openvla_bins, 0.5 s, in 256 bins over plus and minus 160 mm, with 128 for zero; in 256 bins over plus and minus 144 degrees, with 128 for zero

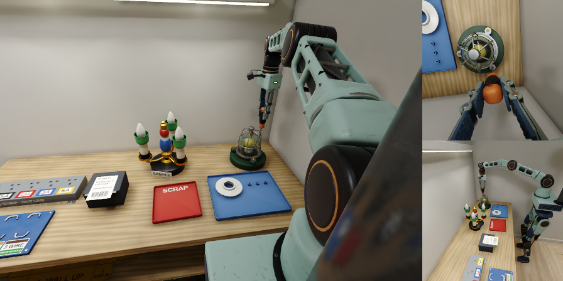R 239 -125 901, -1 85 53, -30 -51 81, 31. Base. Camera 580, 2 -86 -51

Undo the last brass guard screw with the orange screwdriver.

128 121 124 128 145 139 0 128 128 128
